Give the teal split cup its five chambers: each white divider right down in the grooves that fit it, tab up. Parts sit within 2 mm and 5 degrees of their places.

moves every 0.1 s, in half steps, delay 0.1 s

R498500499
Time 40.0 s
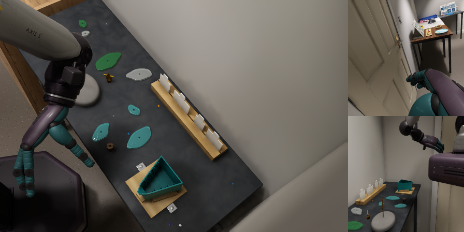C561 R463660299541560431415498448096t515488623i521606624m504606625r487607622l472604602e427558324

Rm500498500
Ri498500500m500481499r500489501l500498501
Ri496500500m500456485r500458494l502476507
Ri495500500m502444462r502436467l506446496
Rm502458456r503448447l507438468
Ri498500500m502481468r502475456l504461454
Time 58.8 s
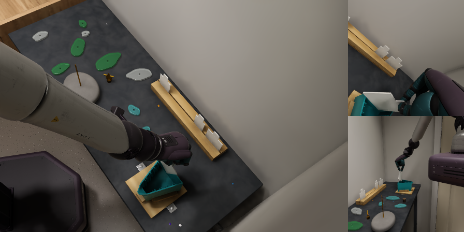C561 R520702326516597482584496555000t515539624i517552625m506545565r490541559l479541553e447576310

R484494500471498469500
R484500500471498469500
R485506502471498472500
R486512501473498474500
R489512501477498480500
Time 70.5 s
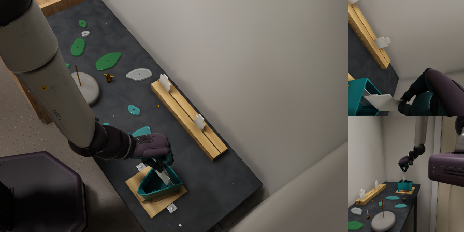C561 R514703322540585465580487559000t515539625i517552626m507545565r490541559l478541553e452576330

R503510497
R503510497
R499512502497500497500
R493512505494500495500
R492510506
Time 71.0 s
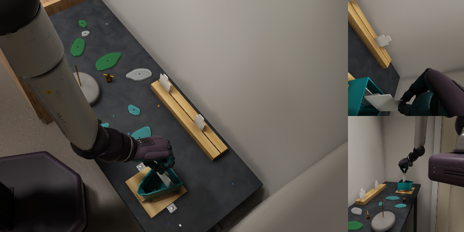C561 R515705321540585465580486558000t515539625i517552626m507545565r490541559l478541553e454578331

hold
hold
hold
R497512497
R497524497501498498500
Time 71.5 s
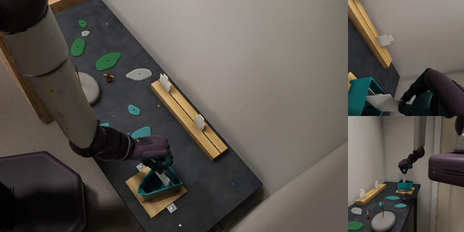C561 R514707322541583463580486558000t515539625i517552626m507545565r490541559l478541553e455580333

R497540497
R497550497t502510497i501494498r500501499
R498554499
R498552499
R497542500
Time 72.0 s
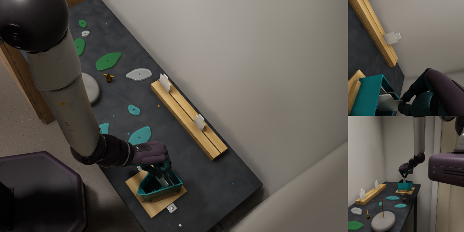C561 R514716322542583464579485559000t515539625i517552626m507545565r490542558l478541553e461588332

R497532500t502508498i501496499
R496518499t500503500i500499500
Rt500499500i500501500
R495500496t500497500i499503501
Rt500495499i499504500
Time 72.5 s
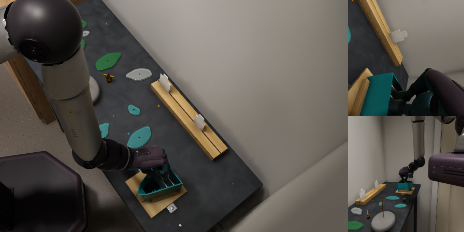C561 R514721322542583464579485559000t515538625i517553626m507545565r490542558l478541553e465594331

hold
Rt500499500i500503500
Ri499504500
Ri499505499
R498494499
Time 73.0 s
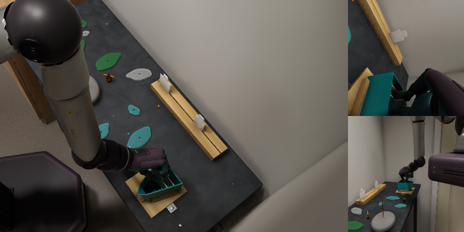C561 R514721321542583464579485559000t515535625i516554626m507545565r490542558l478541553e465594331

R498484499i500504499
R497468503t500496499i499508499m500499503r500500502l500500502
R496452510t500497500i499506500m500499505
R491444532i499503500m500501504r500498506l501498503
R487444563t500499500i500500501m499501504l501498503
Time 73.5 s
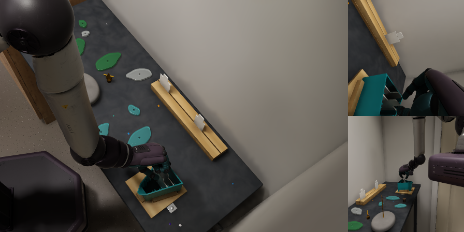C561 R514716322542583464579485559006t515533625i515563625m507544569r490542560l478541555e462590332

R487452594m499500502r500499505l500499504
R488466614i500498500m500500502
R490480627m500500502l500500502
R496488632499498502500
R498496633
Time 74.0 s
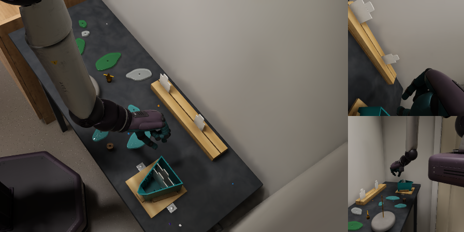C561 R511708344542583464579485559006t515532624i515561626m506545572r490540565l478539559e455581345

R502500632m500499501
R505506632
R505510632m500499501e479518585
R507512631
R507512631m500500501
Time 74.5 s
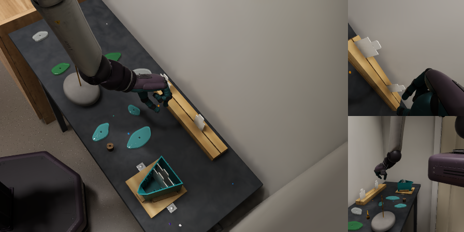C561 R512709372542583464579486560005t515532624i515561626m506544574r490540566l479539559e450582365

R507510626
R506508614
R504506596
R502502574
R500500548
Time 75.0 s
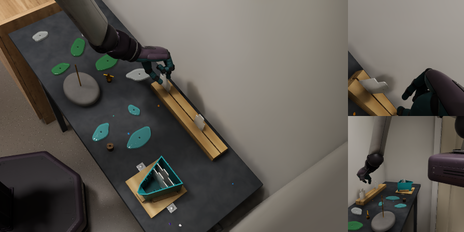C561 R514711397542583464579486560005t515532624i515561626m506544574r490540566l479539559e444587381

R500498524
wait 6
R498498496
hold
hold
hold
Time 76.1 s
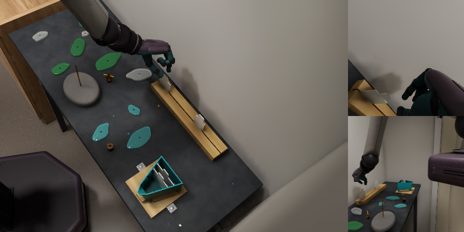C561 R514711402542583464579486560005t515532624i515561626m506544574r490540566l479539559e442589385

R505510507500500503500
R511522515
R512540516
R509548511
R503546505
R500534500
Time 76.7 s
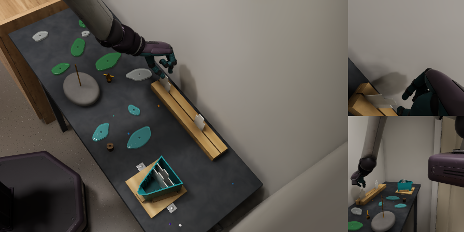C561 R516717404541584464579488560005t515532624i515561626m506544574r490540566l479539559e444594388

R497520497
hold
hold
Rt500505500i501495500
hold
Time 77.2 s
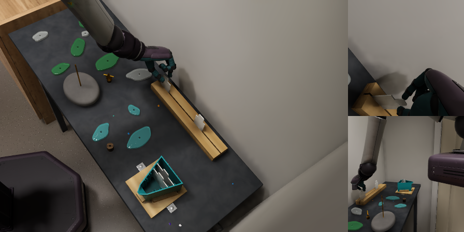C561 R516722404541584464579487560005t515532624i515561626m506544574r490540566l479539559e446598389

Rt500505500i501495500
Rt500505500i500494500
Rt500505500i500495500
Rt500505500i501495499
Rt500502499
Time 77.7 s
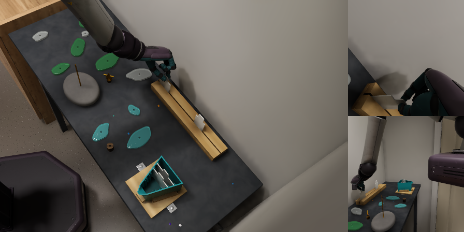C561 R516722405541584464579487560000t515539625i516554626m506544574r490540566l479539559e446598389

Rt500506497i501492497m500500498r500500499l500500499
Rt501506497m500500497r500500497l501500497
Rt501507498i501492498m500500497
Rm500500497r500500497
Rm500500497r500500497l500500498
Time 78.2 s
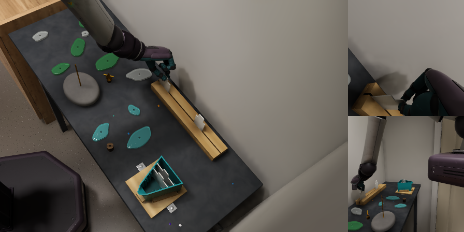C561 R516722405541584464579487560000t515539624i516553626m506544572r490540563l479539557e446598389

Rm500500497l500500498
R500492497
R500480497i501494498m500500497r499501498l500501498
R498462496
R498442493
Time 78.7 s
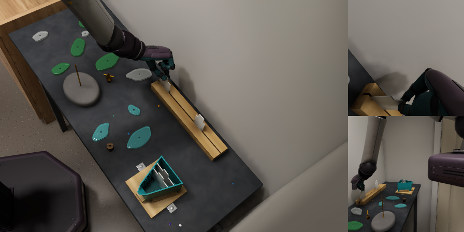C561 R516721405541584464579487560000t515539625i517552626m506544568r490540560l479539554e446597388

R494428473
R492422442m500501499r500501499l500501499
R485426410
R481436388
R477446377
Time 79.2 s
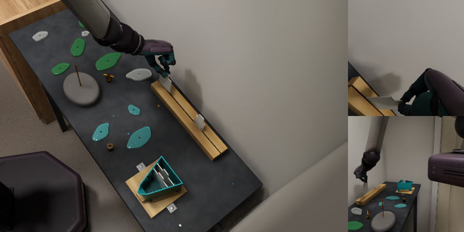C561 R515707397541584464579487560000t515538625i517551625m506545566r490542558l478541553e442585381

R476454373502500501500e503442402
R477460368
R477466366
R477470366502500501500
R480476365
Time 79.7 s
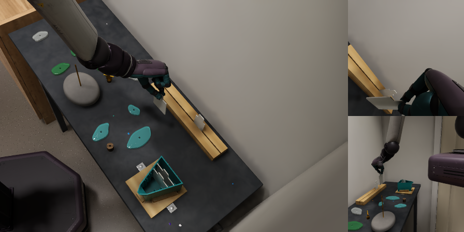C561 R511697370541584465579487560000t515538625i517551625m506545565r490542558l478541553e442572361

R484482364503500503500
R486490363
R492498363504500501500
R496508364
R504520376504500501500
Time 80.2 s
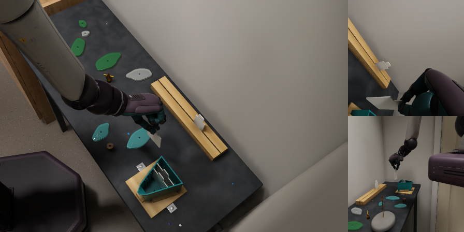C561 R508694341540585466579487560000t515538625i517551625m506545565r490542558l478541553e442567340

R510530394
R512536420t502509497i501496499
R510536445
R505528467
hold
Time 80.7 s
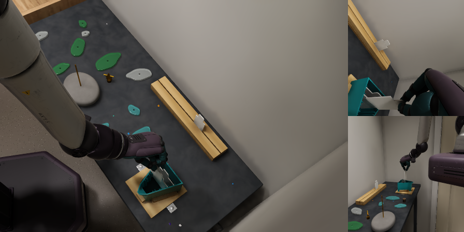C561 R510700320539586468579486560000t515539625i517552626m506545565r490542558l478541553e448573324

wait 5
R499500502
hold
hold
R499498502
hold
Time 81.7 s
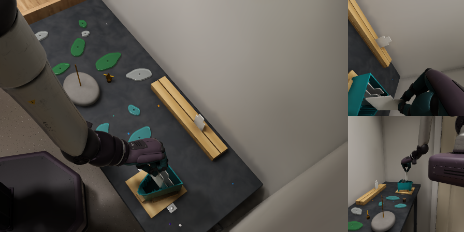C561 R511702319539586468579486560000t516539624i517552626m506545565r490542558l478541553e449575322

hold
R498502499501502498500
R498506499503506500500
R500510497
R503510497
R503510497
R503508497500500497500
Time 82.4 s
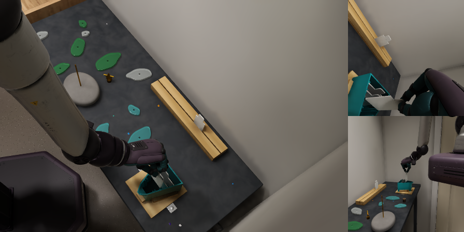C561 R511704319538586468581485557000t516539624i517552626m506545565r490542558l478541553e451576323

R499512502497500495500
R493514505492500493500
R492510506
hold
R496500502498500499500
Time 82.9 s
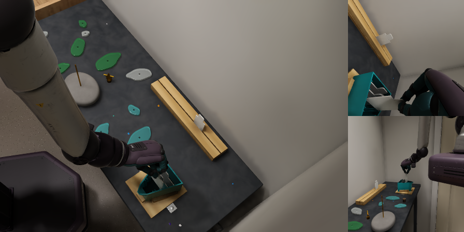C561 R511706319541584465580485558000t516539624i517552626m506545565r490542558l478541553e454579324

hold
hold
R498512499
R498524499
R497540497
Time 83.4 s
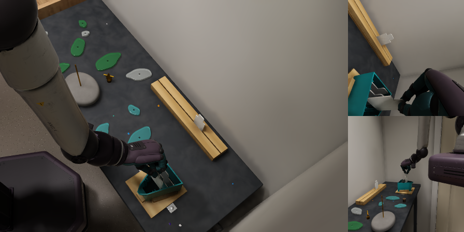C561 R511707319541584465580485558000t516539624i517552626m506545565r490542558l478541553e454579325

R497550497
R497554497
R498552499e532550488
R498542499
R497532500t501506498i500495498
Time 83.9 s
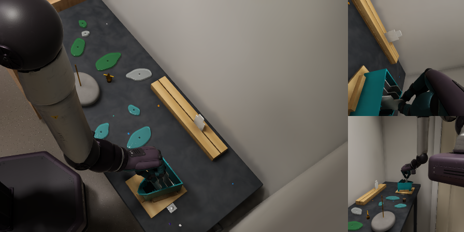C561 R511717319541584465580485558000t516539624i517552626m506545565r490542558l478541553e461589324

R496518499t500502500i500498500
Rt500499500i500501500
Rt500497500i500504501
R497500497i500504500
Rt500497500
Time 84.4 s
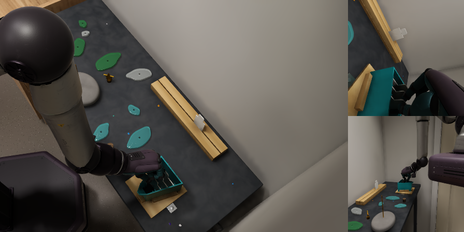C561 R511721319541584465580485558000t515538625i517554626m506545565r490542558l478541553e463593323

Rt500501500i499503500m500499502r500500502l500500502
Rt500501500m500500502
Ri499503500m500500502
Rl500499500
R499492502r500499500
R497482500i500503500
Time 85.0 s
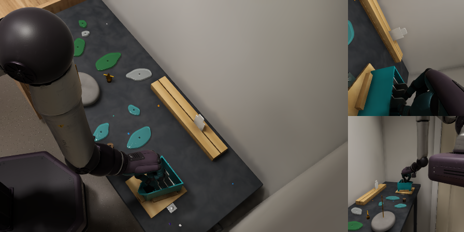C561 R511721318541584465580485558000t515537625i516557626m506545568r490542560l478541554e463593322

R499468504t500496500i500507500m500500502r500500502l501500502
R501454511i500504500r500500503
R511448530t500496500m500500502r500501503l500500503
R524454561i499499500m500500502r500500502l500500502
R540466588m500500502r500500502
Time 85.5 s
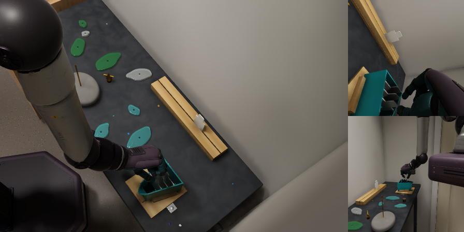C561 R511715320541584465580485558005t515533625i516563626m506545570r490541563l478540556e460587324

R554480605m500500502l500500501
R563490611m500500502r500500502l500500501
R568498610497498500500r500499501
R573502608m500500502r500499501
R577502607497498500500m500499501r500499501
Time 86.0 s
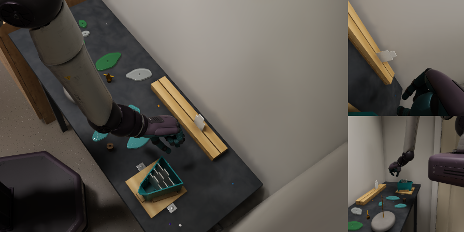C561 R523711341541584464580485558005t515532625i515562626m507544573r490541565l478540558e459584340

R575502600497498500500m500499501l501499501
R570502590
R559502575498498499500
R545500558
R529498536
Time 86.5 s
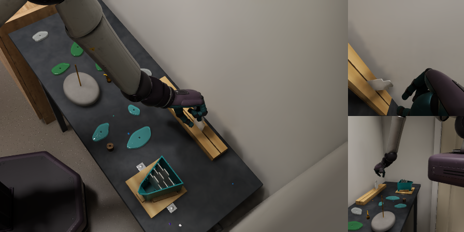C561 R538711362541583463579487559005t515532625i515561626m507544574r490540566l479539559e460590356

R515498519
hold
R500498500
hold
hold
hold
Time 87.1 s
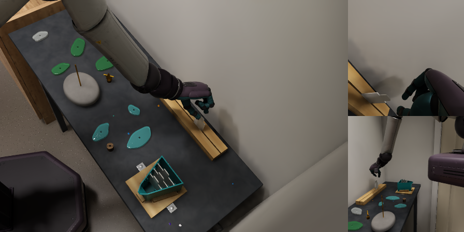C561 R542711367542583463579486560005t515532625i515561626m507544574r490540566l479539559e460592360

hold
R498498496
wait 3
R505512507
R511524515
R511542515
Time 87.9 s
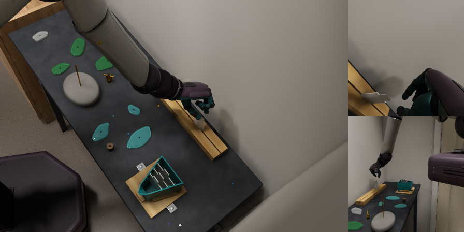C561 R543712367542583463579486560005t515532625i515561626m507544574r490540566l479539559e460593360

R508548509
R502546501
R498534499
R498520499
hold
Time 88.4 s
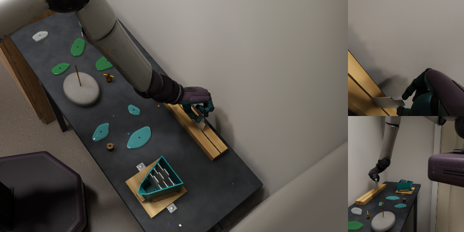C561 R544721369542583463579487560005t515532625i515561626m507544574r490540566l479539559e463601363

hold
Rt500506500i501494500
hold
Rt500506500i501494500
Rt500505500i501494500
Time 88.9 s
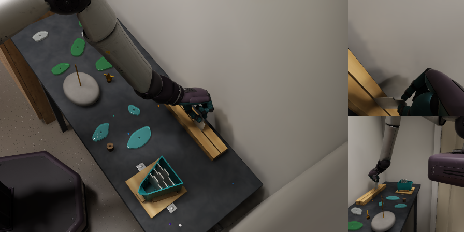C561 R544722369542583463579486560000t515537625i516557626m507544574r490540566l479539559e464602363

Rt500505500i501495500
Rt500504499i500495499
Rt501507497i501492497m500500497r500500497l500500498
hold
Rt501509497i502492497m500500497r500500497l501500497
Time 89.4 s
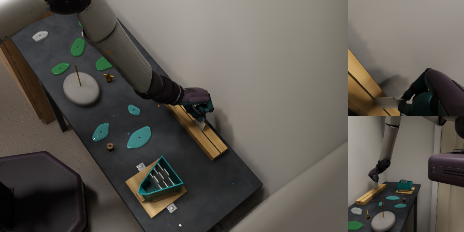C561 R544722369542583463579486560000t515540625i516553626m507544572r490540565l479539558e464602363

Ri501492498m500500497r500500497
Rm500500497r500500497l501501498
R497492497m500500497r500500497l500500498
R497482497e496484489
R500464497m500500497r500501498l500501498e492472488
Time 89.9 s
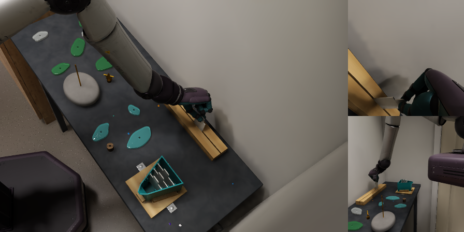C561 R544722369542583463579486560000t515540625i516553626m507544568r490540561l479540555e464602363

R501446496502500501500e484458488
R493432481e476444482
R477426456m500501499r500501499e473432461
R461426432
R446430416
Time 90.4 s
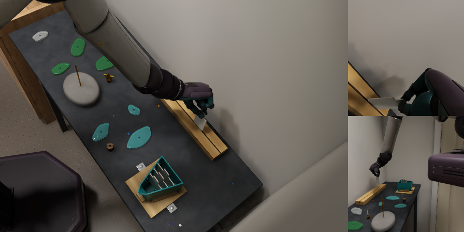C561 R542710365542583464579487560000t515540625i516553626m507544565r490541559l479541553e460592359

R436438407502500501500
R428446406
R425452403503500503500
R423458403
R422462400503500503500
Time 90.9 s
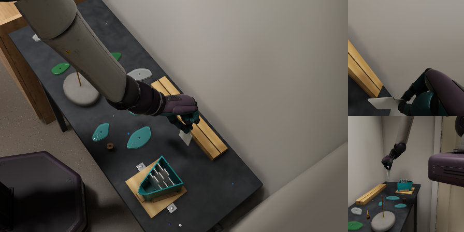C561 R529697346541584465579486560000t515540625i516553626m507545565r490541559l479541553e452577342

R420470401502500504500
R421482399503500505500
R424496402
R434516411505500504500
R451536428
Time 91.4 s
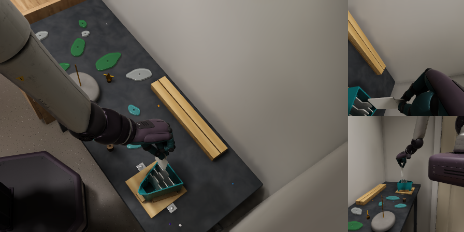C561 R512693324539586466579487560000t515540625i516553626m507545565r490541559l479541553e443568325

R468546448
R482546469e526534464
R490534484
hold
R496506499
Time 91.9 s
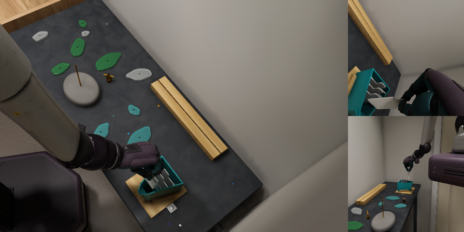C561 R507702316538586467579487559000t515540625i516553626m507545565r490541559l479541553e446573315

hold
hold
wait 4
R499504502503502497500
R499508502505502494500
R500510500
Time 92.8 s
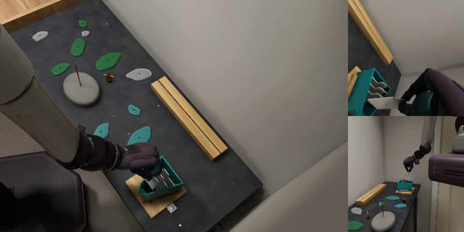C561 R507702316539586468580486559000t515540625i516553626m507545565r490541559l479541553e447574314

R503510497
R504510498
R504510498
R499512504495500496500
R491514508491500492500
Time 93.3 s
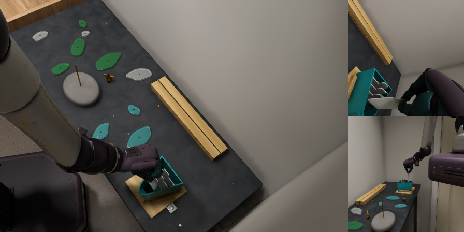C561 R508705316540586469580484558000t515540625i516553626m507545565r490541559l479541553e449577313

R489510509491500492500
hold
hold
hold
hold
R497512497
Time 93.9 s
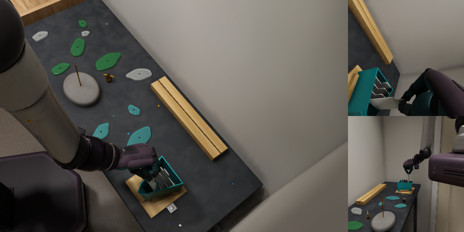C561 R507707317543583465579484559000t515540625i516553626m507545565r490541559l479541553e452579315

R497524497503500500500
R498540496
R498550496
R498554499
R497552500
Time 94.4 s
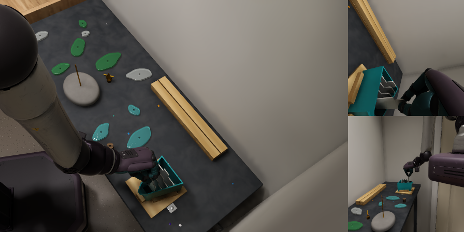C561 R507712316543583466579483559000t515540625i516553626m507545565r490541559l479541553e456585314

R497542500
R497532500t501507498i501494498
R496518499t500502499i500498499
R495508496t500499500i500501500
Rt500497500i500503500
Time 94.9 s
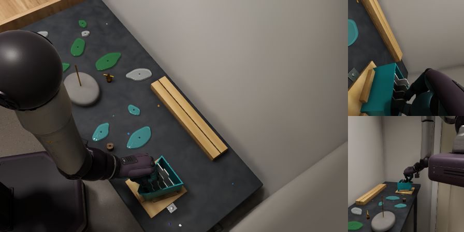C561 R507721316543583466579483559000t515540625i516553626m507545565r490541559l479541553e461593313

Rt500495500i499504500
Rt500496500
Rt500499500
hold
hold
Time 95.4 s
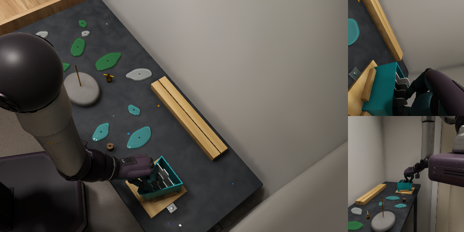C561 R507722316543583466579483559000t515536625i516557626m507545565r490541559l479541553e461594312

R499488502i500502500
R497476500t500496500i499507500m500500502r500500502l500500501
R494460500m500499505r500500503l500498503
R491446498i499504500m500500504r500500504
R478430494m500501504r499500503l500498503
R465420491i500498500m500500502l501499502
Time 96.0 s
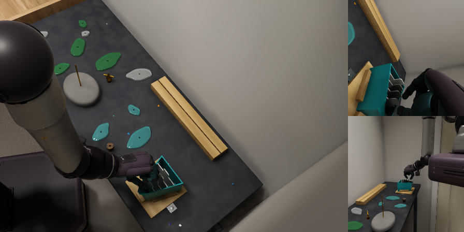C561 R506716316543583466579483559006t515533625i515563626m507544569r490541561l479539556e458588313

R451424486m499500502r500500502e434426493
R444434483m499500502r500500502l501500502
R448452484m500500502
R455466487m500500502r500500502
R473480492r500499501l500501501
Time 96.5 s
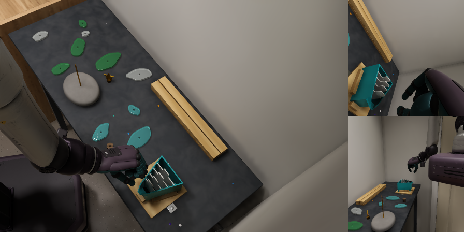C561 R497701313544583466579483559005t515532624i515561626m506545572r490541565l479538559e446574312

Rm500499501r500499501
Rm500499501
hold
hold
hold
